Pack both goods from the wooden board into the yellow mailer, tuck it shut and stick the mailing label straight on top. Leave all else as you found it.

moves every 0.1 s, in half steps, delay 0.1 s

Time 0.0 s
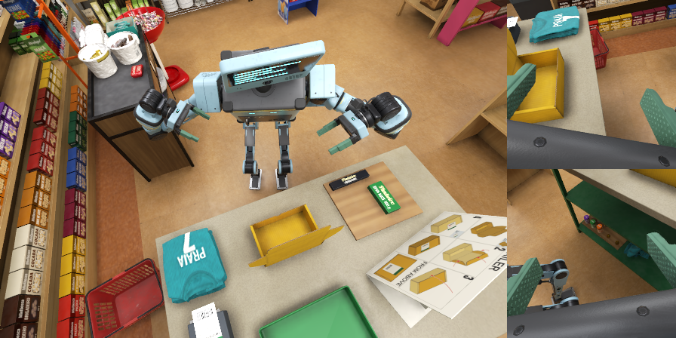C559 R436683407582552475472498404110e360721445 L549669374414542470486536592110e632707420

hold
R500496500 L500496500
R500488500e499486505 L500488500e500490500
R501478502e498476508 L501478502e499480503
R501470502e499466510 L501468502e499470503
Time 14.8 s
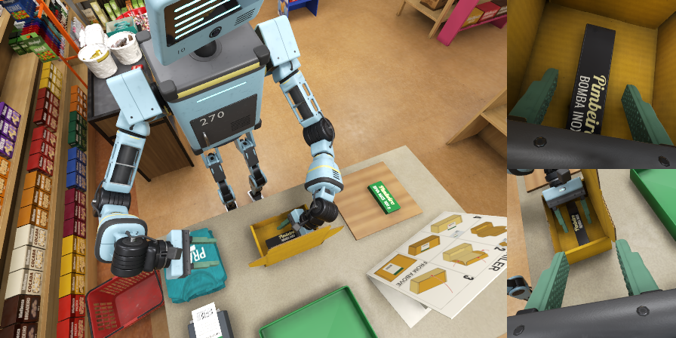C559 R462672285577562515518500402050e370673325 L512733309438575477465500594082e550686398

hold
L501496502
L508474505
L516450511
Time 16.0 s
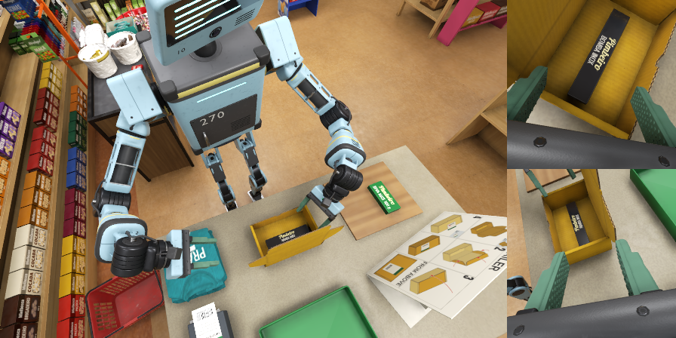C559 R462671285577562515518500402050e370673325 L539712320451576457434500575088e571683420

L581494526500462500500
L581494526500462500500
L581494526500462500500
L581494526502462499500
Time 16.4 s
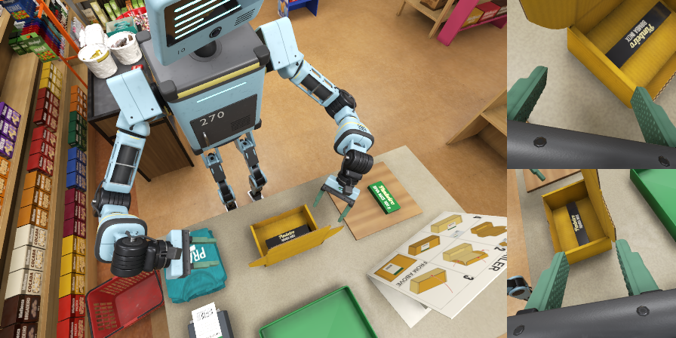C559 R462671285577562515518500402050e370673325 L555711326463576446417500556088e576682430

L582494528502464499500
L582494528500464500500
L582494528500462500500
L580492529500462500500
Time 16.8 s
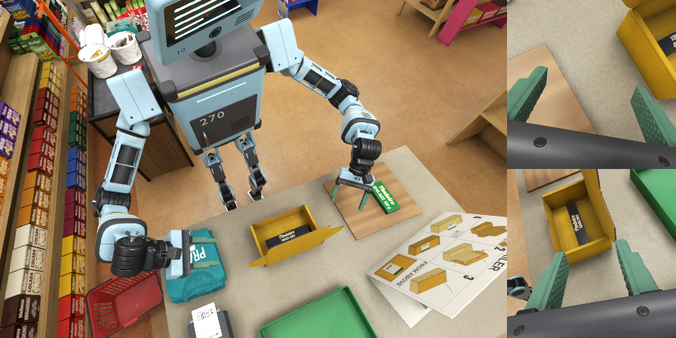C559 R462672285577562515519500402050e370673325 L573709332480576438405500530088e580679441

L583492530502462499500e508490537
L584494531502462499500
L583496530500462500500
L581494531500464500500
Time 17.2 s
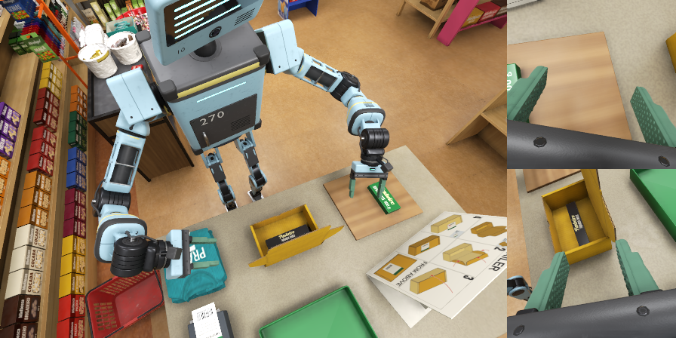C559 R462671285577562515518500402050e370673325 L591708339499576435400500502088e582676450

L584492531502462499500
L581494531502462499500
L570496528500468500500
L558494524500474500500
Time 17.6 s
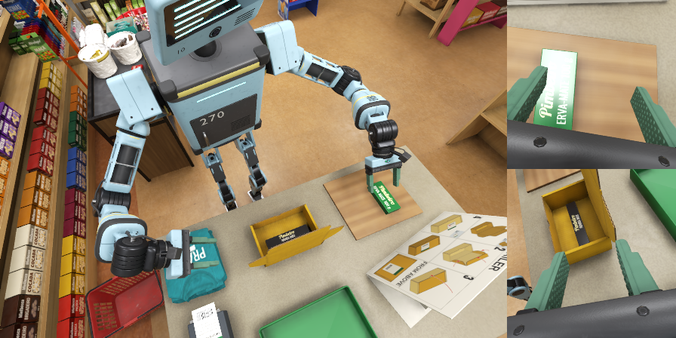C559 R462672285577562515518500402050e370673325 L610706347518577438404499471088e584673456

L533496513502484499500
hold
hold
hold
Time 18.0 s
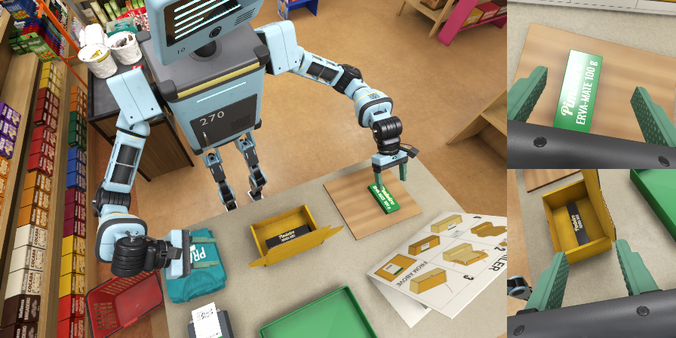C559 R462672285577562515518500402050e370673325 L614706349523577440407500464088e584672457

L502524499497500499500
L504550500495500499500
L507574500492500498500
L509582499491500496500
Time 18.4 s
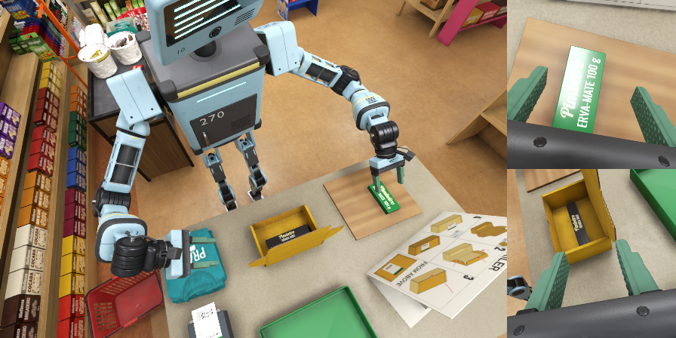C559 R462672285577562515518500402050e370673325 L615713349523575438407500465088e583675457

L507578496493500497500
L507560491496500498500
L506546487
L504534488
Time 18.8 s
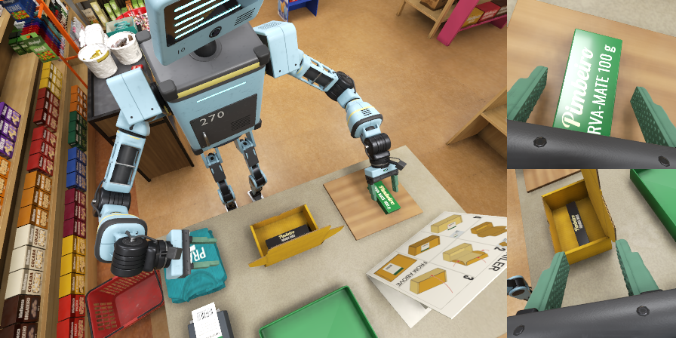C559 R462671285577562515518500402050e370673325 L617729348525572435406500465088e579681457

L503518493
hold
L498500501
hold
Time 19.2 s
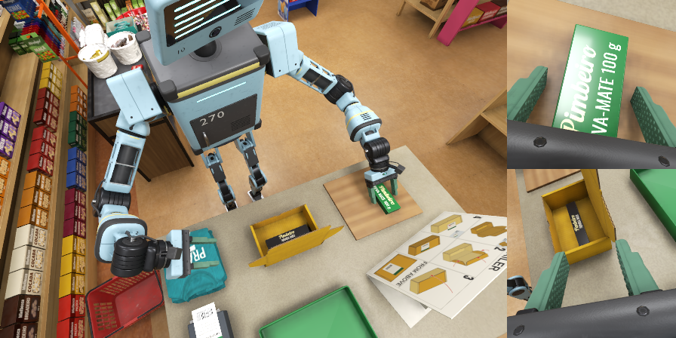C559 R462671285577562515518500402050e370673325 L617732346525572435406500465088e578683454

L500500500500500500460
hold
hold
hold
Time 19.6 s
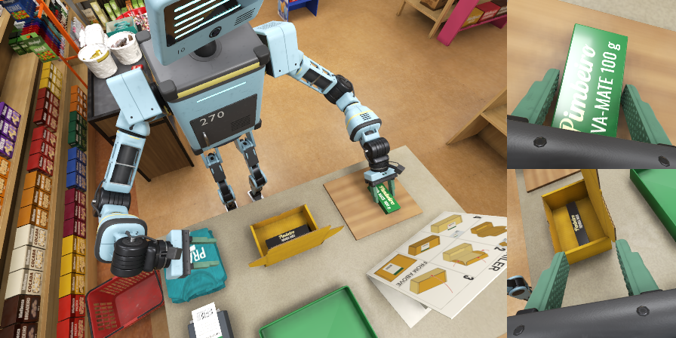C559 R462672285577562515518500402050e370673325 L617732346525572435406500465059e578683454

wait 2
L500496500
L497476499
L493452497500504500500
L470436488500514500500
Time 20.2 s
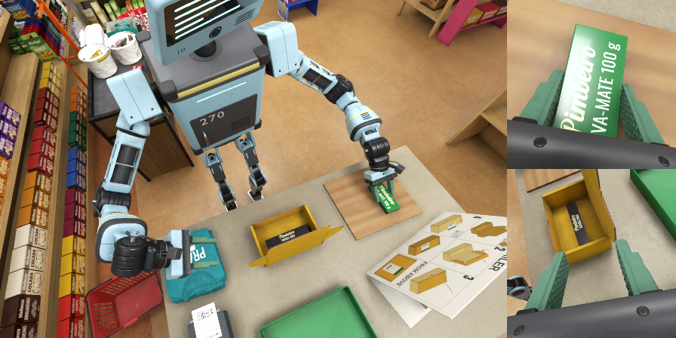C559 R462672285577562515518500402050e370673325 L617730346525572435406500465056e578683455

L441430479500526500500
L426430474500532500500
L422436474501534502500
L418452476501536502500
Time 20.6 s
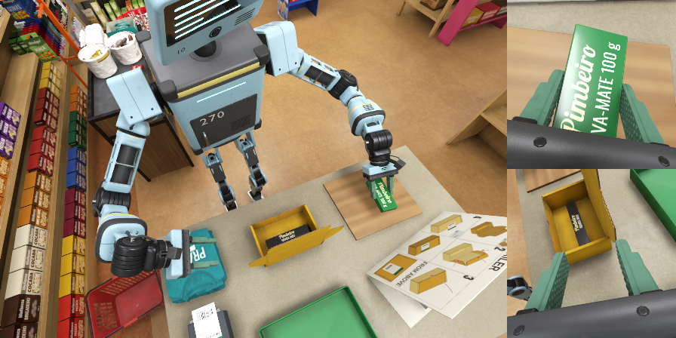C559 R462671285577562515519500402050e370673325 L606715342514572432402501481056e581678455

L416468480498536501500
L412484485498536501500
L412496489500536500500
L414500488500536500500
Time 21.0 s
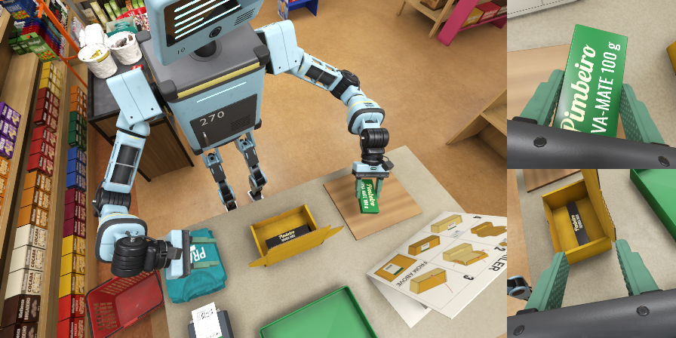C559 R462672285577562515519500402050e370673325 L585708337492572431401500511056e582677451

L416502487500536500500
L416502485498534501500
L415502483501534502500
L416500480500536500500
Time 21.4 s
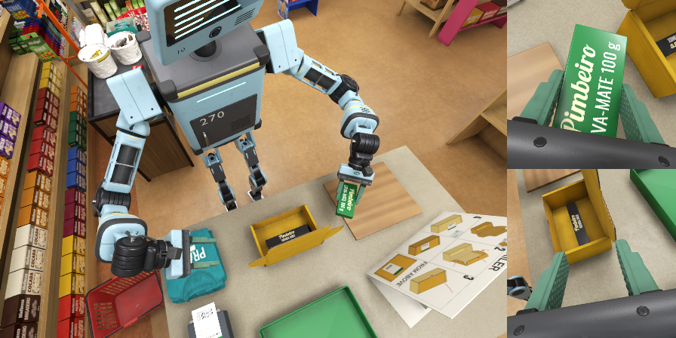C559 R462672285577562515518500402050e370673325 L566708334474572436407500537056e580680444

L419502478500536500500
L418502476500536500500
L420500475500536500500
L422502474501536502500
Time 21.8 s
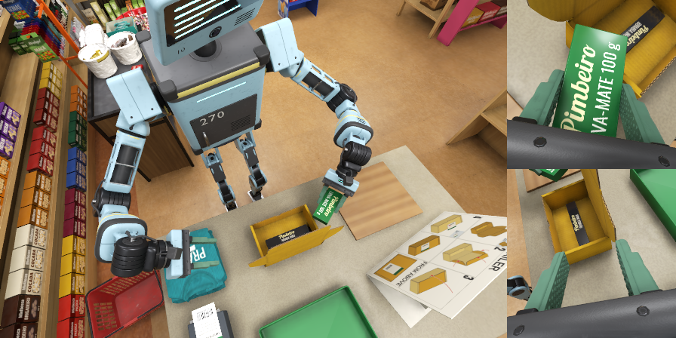C559 R462672285577562515518500402050e370673325 L550709329460572444419500559056e578682436

L424502471501534502500
L424502466498534501500
L427502467497534499500
L427502464500534500500
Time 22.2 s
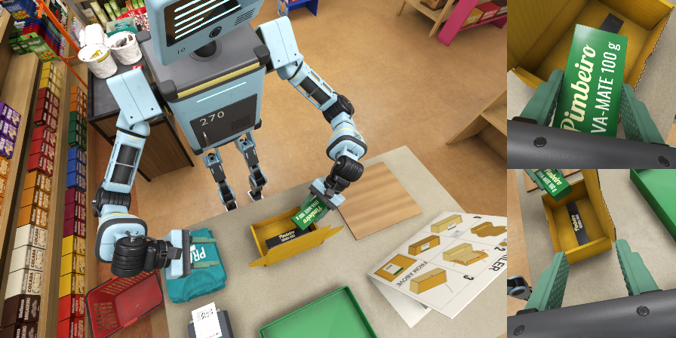C559 R462672285577562515518500402050e370673325 L533709322445572457438500578056e572683421

L429500463500534500500
L441500468500530500500
L454500474500524500500
L473500486
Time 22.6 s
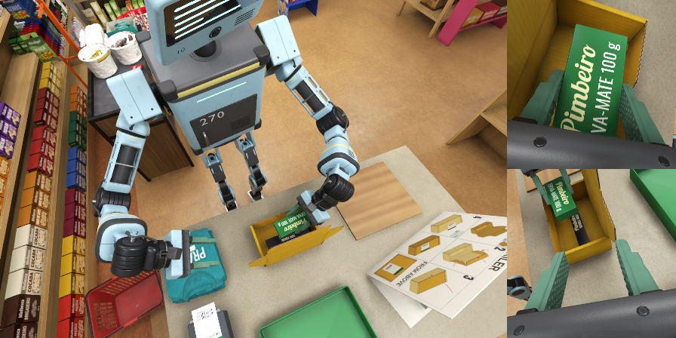C559 R462672285577562515518500402050e370673325 L518710314436572472460500592056e563681405

hold
L500500500500500500500
hold
hold
